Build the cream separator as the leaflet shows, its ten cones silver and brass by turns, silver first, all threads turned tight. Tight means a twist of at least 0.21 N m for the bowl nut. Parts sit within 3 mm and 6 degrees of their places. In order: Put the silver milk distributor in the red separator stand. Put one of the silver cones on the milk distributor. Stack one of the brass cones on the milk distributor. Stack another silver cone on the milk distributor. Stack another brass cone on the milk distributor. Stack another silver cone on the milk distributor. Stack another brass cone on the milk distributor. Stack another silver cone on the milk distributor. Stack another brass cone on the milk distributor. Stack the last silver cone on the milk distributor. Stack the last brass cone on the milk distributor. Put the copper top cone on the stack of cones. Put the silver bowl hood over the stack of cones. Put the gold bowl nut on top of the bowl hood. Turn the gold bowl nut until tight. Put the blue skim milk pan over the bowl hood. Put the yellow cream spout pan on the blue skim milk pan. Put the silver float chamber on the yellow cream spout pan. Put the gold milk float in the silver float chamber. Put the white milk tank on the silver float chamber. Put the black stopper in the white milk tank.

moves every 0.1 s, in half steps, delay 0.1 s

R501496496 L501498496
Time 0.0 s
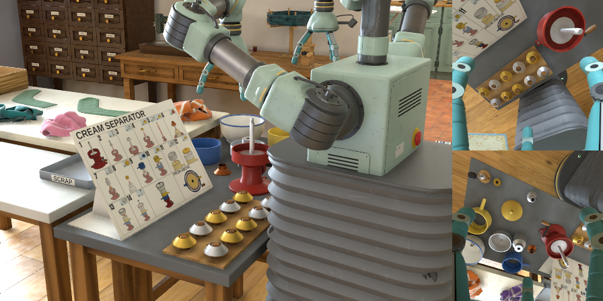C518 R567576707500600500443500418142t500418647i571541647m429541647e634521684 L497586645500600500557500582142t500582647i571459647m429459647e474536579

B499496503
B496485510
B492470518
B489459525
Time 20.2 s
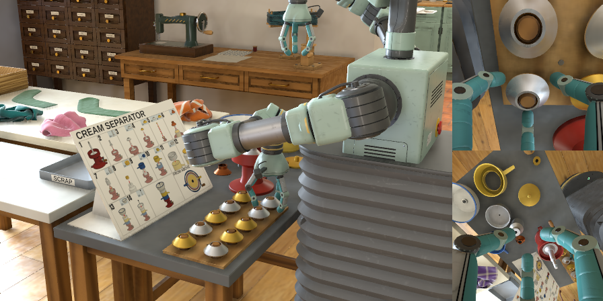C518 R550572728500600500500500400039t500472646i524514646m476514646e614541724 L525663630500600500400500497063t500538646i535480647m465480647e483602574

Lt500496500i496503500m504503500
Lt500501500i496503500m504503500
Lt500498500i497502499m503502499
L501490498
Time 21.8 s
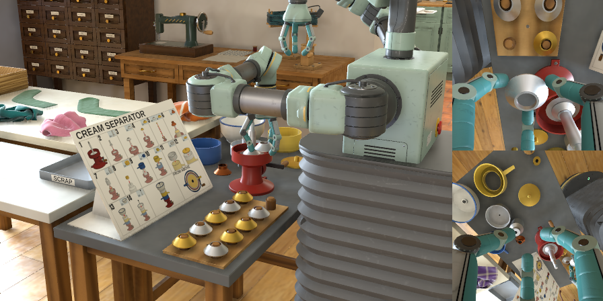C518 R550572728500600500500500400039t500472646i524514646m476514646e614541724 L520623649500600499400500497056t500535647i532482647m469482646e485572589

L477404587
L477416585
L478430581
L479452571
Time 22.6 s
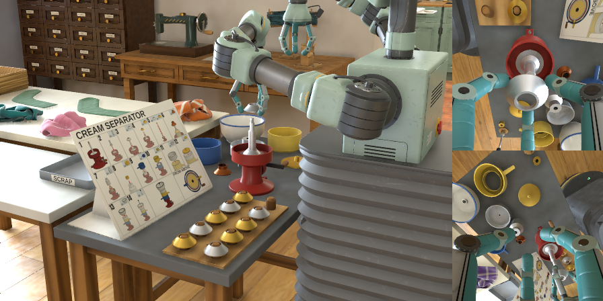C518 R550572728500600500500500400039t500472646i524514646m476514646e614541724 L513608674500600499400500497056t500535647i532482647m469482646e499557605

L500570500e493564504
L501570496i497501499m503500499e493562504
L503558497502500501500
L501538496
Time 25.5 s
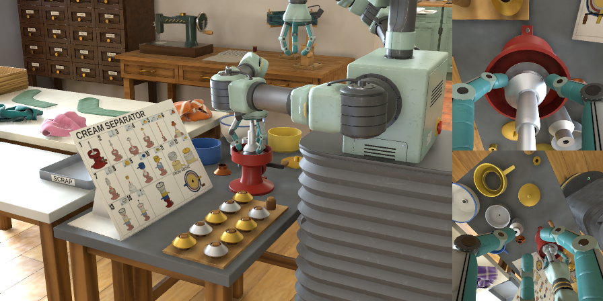C518 R550572728500600500500500400039t500472646i524514646m476514646e614541724 L513635674500600500400500497061t500537647i534481646m467481647e497578605

Li502499500
Lt500503500m499499500
hold
L501496496
L501486496
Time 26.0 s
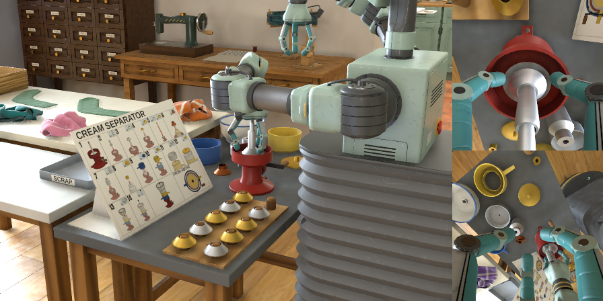C518 R550572728500600500500500400039t500472646i524514646m476514646e614541724 L513635674500600500400500497068t500542647i536479646m464479647e497578605

L501468496
L503444497
L503418497
L503400497
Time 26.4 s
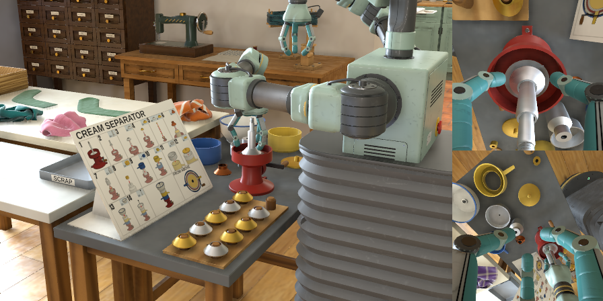C518 R550572728500600500500500400039t500472646i524514646m476514646e614541724 L513629674500600500400500497068t500542647i536479646m464479647e497572605

L501388498
L501382490
L497378479500504500500
L495376464500506500500
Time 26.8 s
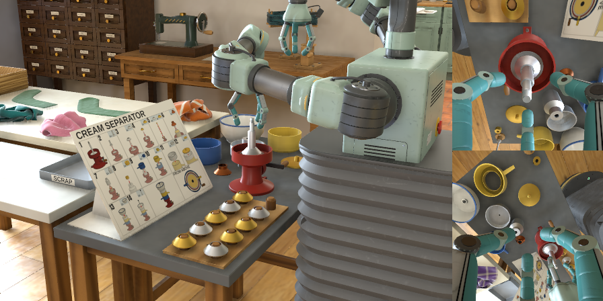C518 R550572728500600500500500400039t500472646i524514646m476514646e614541724 L513611674500600500400500497068t500542647i536479646m464479647e498558604

L492374452500506500500
L489378439500506500500e493424457
L488388430500506500500
L489410427500506500500
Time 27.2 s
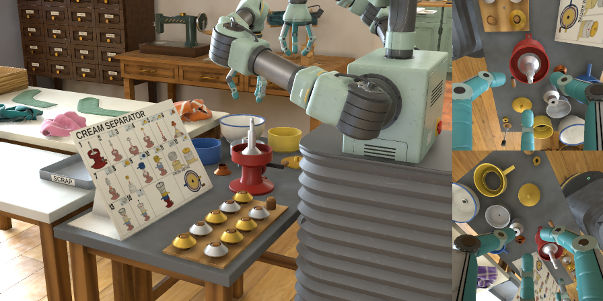C518 R550572728500600500500500400039t500472646i524514646m476514646e614541724 L511590666499600500400499500068t500542647i536479646m464479647e496544596

R501496496 L488436428498506499500
L490470431
L488504437498504499500
L489542441500504500500
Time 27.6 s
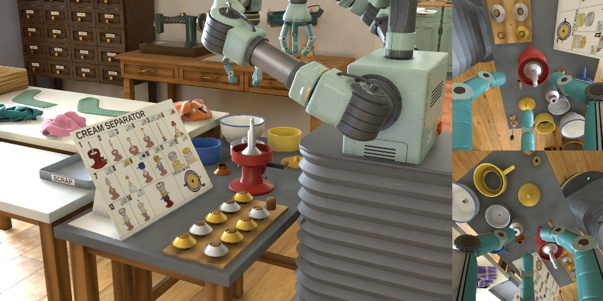C518 R550572728500600500500500400039t500472646i524514646m476514646e614541723 L509580654499600500400499503068t500542647i536479646m464479647e492539586

L489576447500506500500
L492602454500506500500
L493620463500506500500
L496630470500506500500e464604480
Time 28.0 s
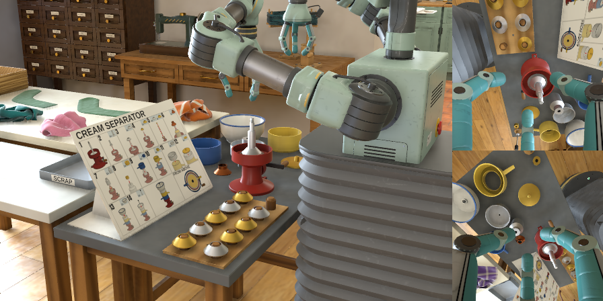C518 R550572728500600500500500400039t500472646i524514646m476514646e614541724 L506593645499600500400499507068t500542647i536479646m464479647e484551579

L498634477500508500500
L499634481500508500500
L500634485500506500500
L499634487500504500500
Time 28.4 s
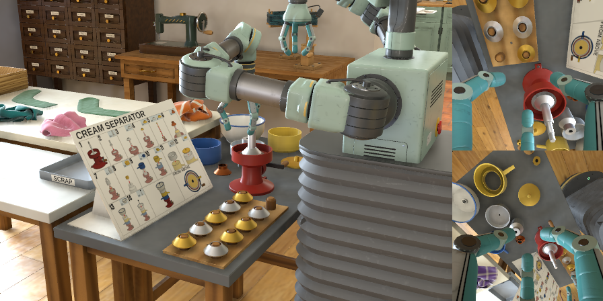C518 R550572728500600500500500400039t500472646i524514646m476514646e614541724 L506617642499600500401499511068t500542647i536479646m464479647e479569577

L501634490
L500634492500502500500
L500632494
L500622494
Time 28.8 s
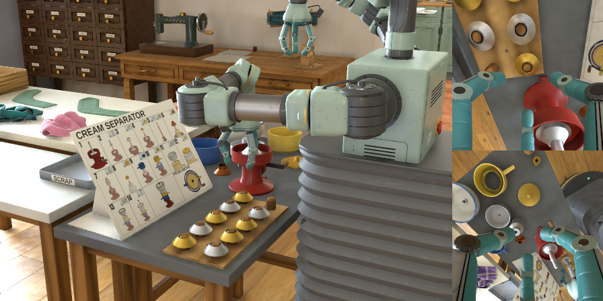C518 R550572728500600500500500400039t500472646i524514646m476514646e614541724 L505640641500600500401500513068t500542647i536479646m464479647e479585575

L502606494
L501582496
L501560498
L501538498
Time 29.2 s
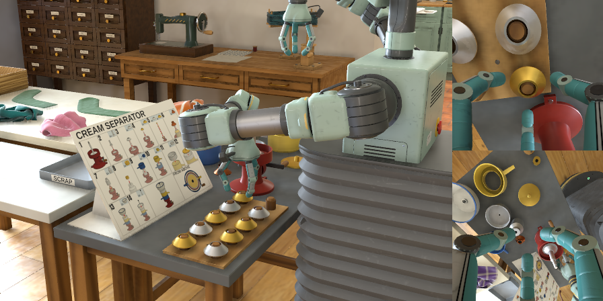C518 R550572728500600500500500400039t500472646i524514646m476514646e614541724 L505658640500600500401500513068t500542647i536479646m464479647e481595575

hold
hold
hold
hold
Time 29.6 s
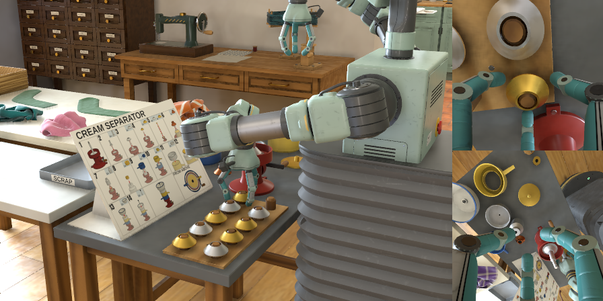C518 R550572728500600500500500400039t500472646i524514646m476514646e614541724 L505662640500600500401500513068t500542647i536479646m464479647e481597574

Lt500495500i496502500m504503500
hold
L501498498t500495500i496502500m505503500
Lt500495500i496502500m505502500
Lt500494500i496502500m505502500
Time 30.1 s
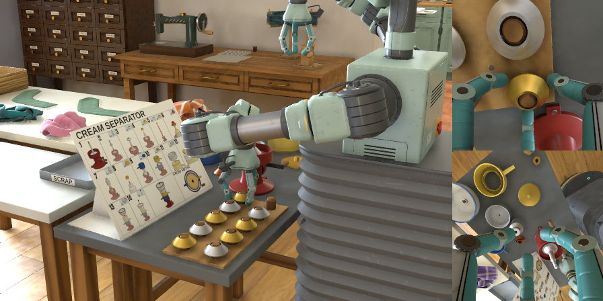C518 R550572728500600500500500400039t500472646i524514646m476514646e614541724 L505662640500600500401500513058t500536647i532481646m468482647e481597574

Li496502500m504502500
Lt500498499i498502499m503502499
Li497502499
L501490498e502506501
L501476498e498494499
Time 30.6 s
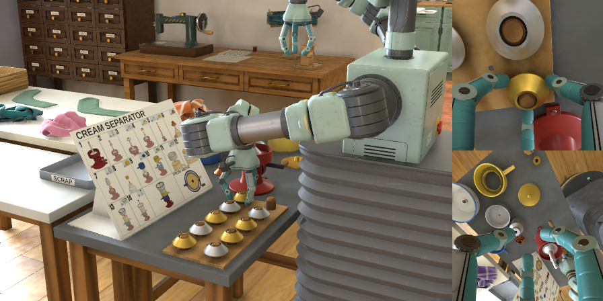C518 R550572728500600500500500400039t500472646i524514646m476514646e614541724 L505662640500600500401500513055t500535647i531482646m470482647e481597574

L507460498
L513450497
L531442500
L551434503
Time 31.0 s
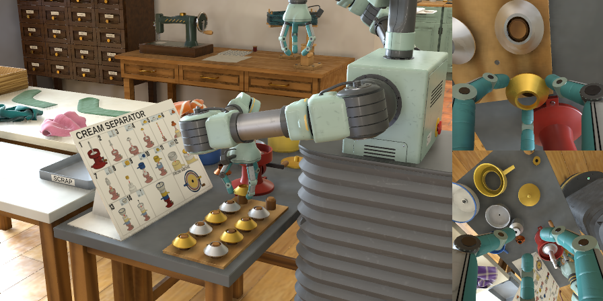C518 R550572728500600500500500400039t500472646i524514646m476514646e614541724 L507655640500600500401500513055t500535646i531482646m470483647e481593575

L568426508
L579414515
L576404525
L565394534
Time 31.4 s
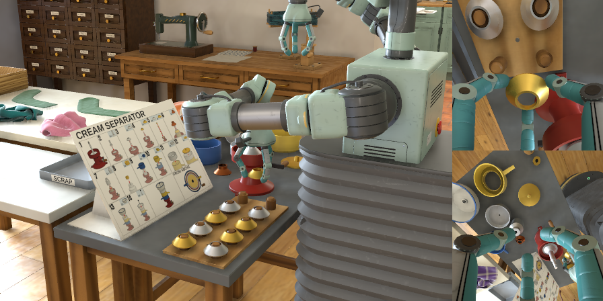C518 R550572728500600500500500400039t500472646i524514646m476514646e614541724 L520641643499600500401499513055t500535646i531482646m470483647e483586583

L544390543
L523388552
L502388561
L484392566
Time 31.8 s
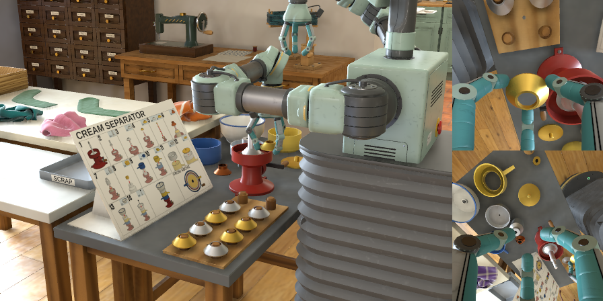C518 R550572728500600500500500400039t500472646i524514646m476514646e614541724 L525623652499600500401499513055t500535646i531482646m470483647e488572593

L469400570
L456408571
L452422570
L454442562
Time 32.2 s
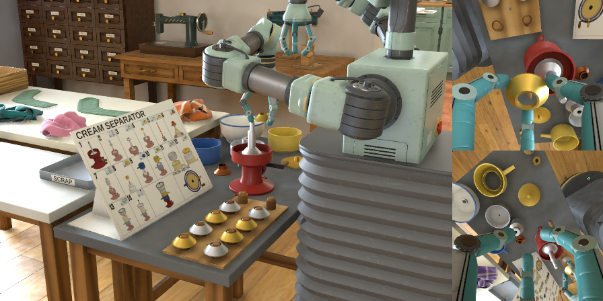C518 R550572728500600500500500400039t500472646i524514646m476514646e614541724 L519607665500600499401500513055t500535646i531482646m470483647e494558599

L463468552
L475494539
L485522527502500501500
L492548514e504544518
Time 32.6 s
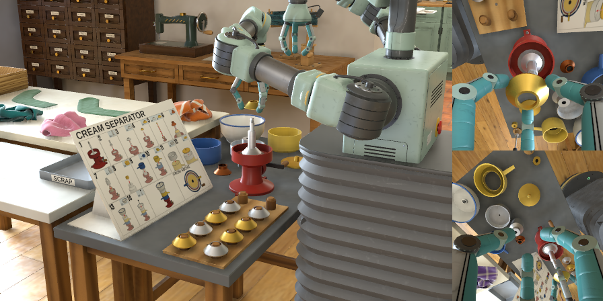C518 R550572728500600500500500400039t500472646i524514646m476514646e614541724 L514604673500600499401500513055t500535646i531482646m470483647e499555604

L497566505
L500576500
L501570498
L503558497
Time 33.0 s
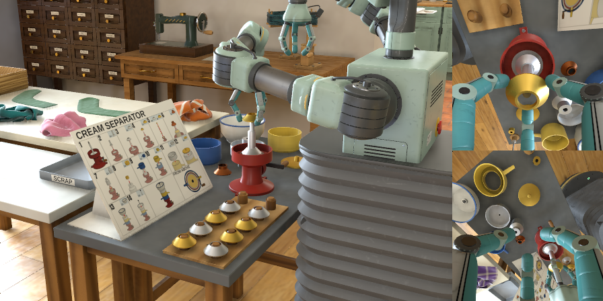C518 R550572728500600500500500400039t500472646i524514646m476514646e614541724 L513617674500600500401500513055t500535646i531482646m470483647e498565605

L503536497
L503518497
L501504496
hold
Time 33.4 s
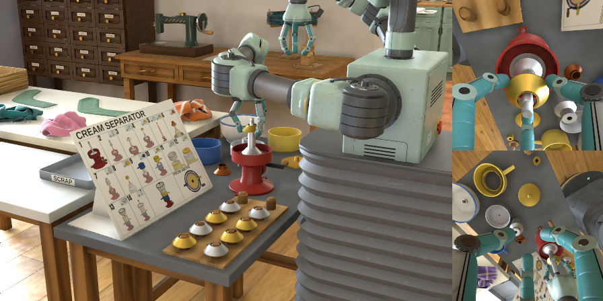C518 R550572728500600500500500400039t500472646i524514646m476514646e614541724 L513622674500600500401500513055t500535646i531482646m470483647e498568605

hold
hold
L501508496
L501518498
L501528498
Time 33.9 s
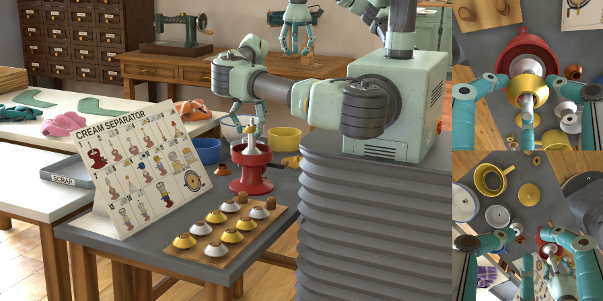C518 R550572728500600500500500400039t500472646i524514646m476514646e614541724 L513624674500600500401500513055t500535646i531482646m470483647e497569605

L501534498
L501542496
L501546496
L501540496
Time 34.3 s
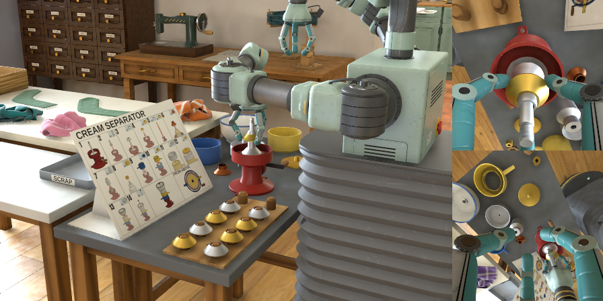C518 R550572728500600500500500400039t500472646i524514646m476514646e614541724 L513631674500600500401500513055t500535646i531482646m470483647e497574605

L501530496
L501516496
hold
hold
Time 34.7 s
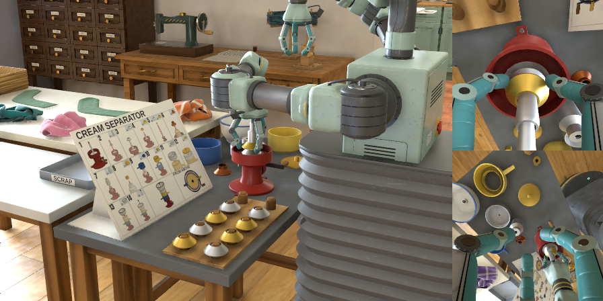C518 R550572728500600500500500400039t500472646i524514646m476514646e614541724 L513635674500600500401500513055t500535646i531482646m470483647e497577605

hold
L501498498i498501500
Lt500499500i499500500m501500500
Lt500501500i501500500m499500500
Lt500503500i502499500m498499500
Lt500504500i503498500m497498500
Lt500505500i504497500m495497500
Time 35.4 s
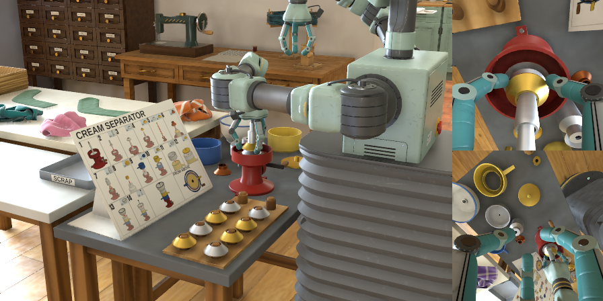C518 R550572728500600500500500400039t500472646i524514646m476514646e614541724 L513635674500600500401500513058t500537647i532481647m469482647e497577605

Lt500504500i503498500
Lt500503500
hold
Li501500500
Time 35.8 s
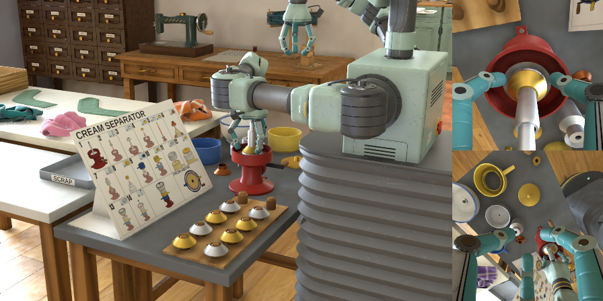C518 R550572728500600500500500400039t500472646i524514646m476514646e614541724 L513635674500600500401500513067t500542647i536479647m464479647e497577605

hold
L501496496
L501494496
L501480496
L501460496
L501434496
L502414499
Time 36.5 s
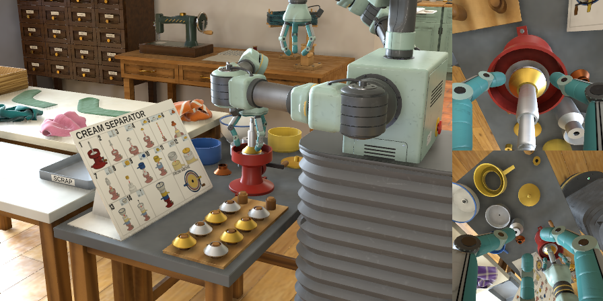C518 R550572728500600500500500400039t500472646i524514646m476514646e614541724 L513630674500600500401500513067t500542647i536479647m464479647e497573605

L502404499
L503404497
L504420493e508456500
L506440487500502500500
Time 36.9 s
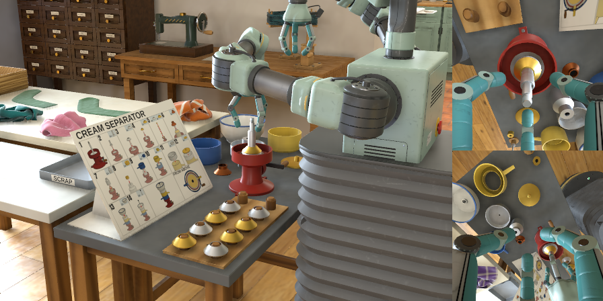C518 R550572728500600500500500400039t500472646i524514646m476514646e614541724 L513614674500600500401500513067t500542647i536479647m464479647e498562605

L510468472500504500500
L514494454
L516520432500506500500
L515540413500508500500
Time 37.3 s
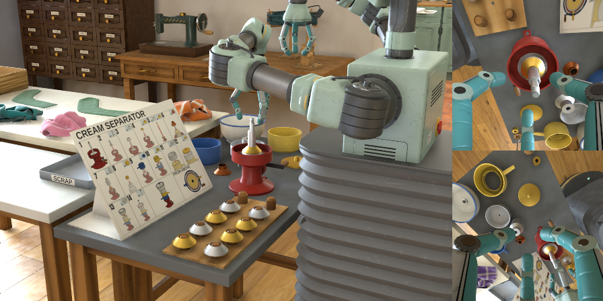C518 R550572728500600500500500400039t500472646i524514646m476514646e614541724 L515612668500600500401500515067t500542647i536479647m464479647e494562600

L508558401500510500500
L501568395500512500500
L491576396498512499500
L481580400498512499500
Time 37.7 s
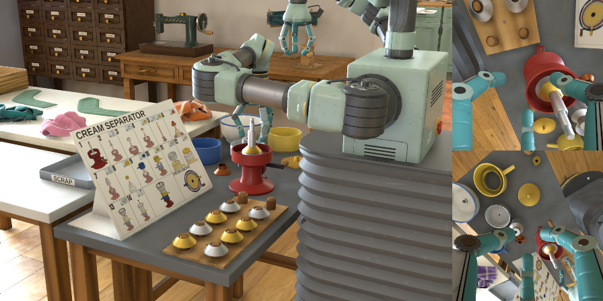C518 R550572728500600500500500400039t500472646i524514646m476514646e614541724 L515623651499600500402499522067t500542647i536479647m464479647e484571587

L471584405499510498500
L462586409501510498500
L454586415500510500500
L448588422500512500500
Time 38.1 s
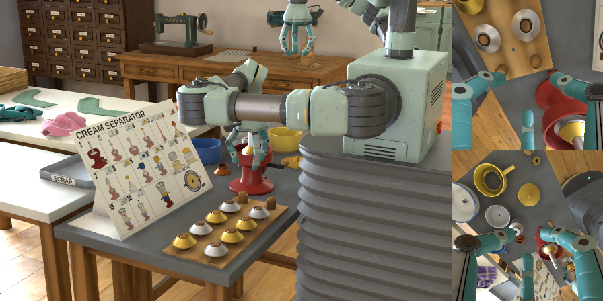C518 R550572728500600500500500400039t500472646i524514646m476514646e614541724 L509638635500600500404500528067t500542647i536479647m464479647e478581572

L444588431500512500500
L442586439500512500500
L450578454
L465568470499506502500
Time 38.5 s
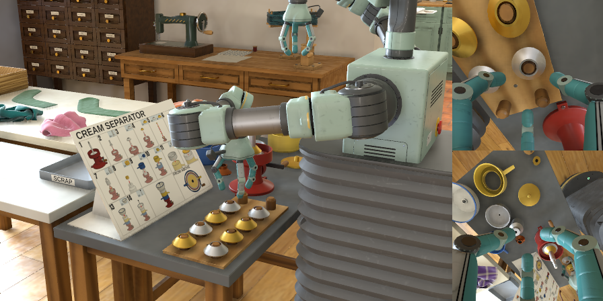C518 R550572728500600500500500400039t500472646i524514646m476514646e614541724 L499653625500600500406500534067t500542647i536479647m464479647e475589558

L481554485
L492542492500502500500
L499524498
hold
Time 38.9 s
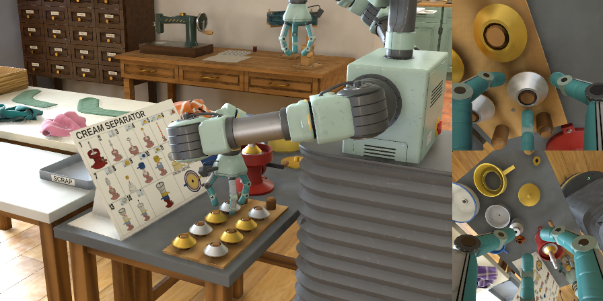C518 R550572728500600500500500400039t500472646i524514646m476514646e614541724 L496662623500600500407500536067t500542647i536479647m464479647e476594556

L501500498
L501498498
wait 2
Lt500495500i496502500m504503500
hold
Lt500495500i496502500m505503500
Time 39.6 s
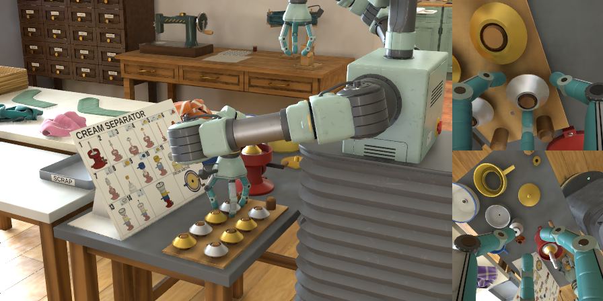C518 R550572728500600500500500400039t500472646i524514646m476514646e614541724 L496662623500600500407500536064t500540647i535480647m465480647e476595556

Lt500495500i496502500m505502500
Lt500495500i496502500m505502500
Li496503500
Lt500498499i497502499m503502499
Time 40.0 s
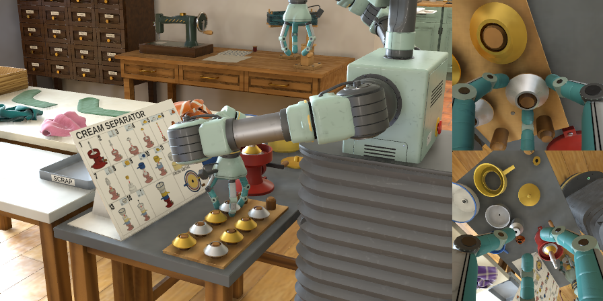C518 R550572728500600500500500400039t500472646i524514646m476514646e614541724 L496662623500600500407500536055t500535647i531482647m470482647e476595556

Lt500499499
L501490498
L501474498i498501499
L502454501
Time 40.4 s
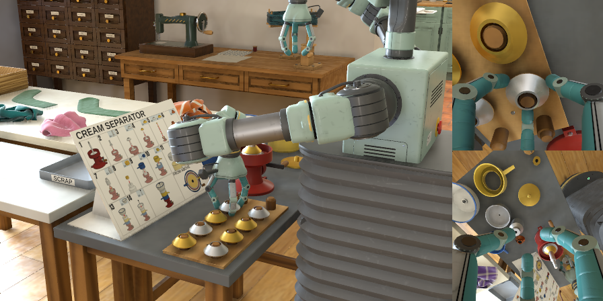C518 R550572728500600500500500400039t500472646i524514646m476514646e614541724 L496661623500600500407500536055t500535646i531482646m470483647e476594556

L503440503
L507424514
L513408530e498448537
L518394548e503440557
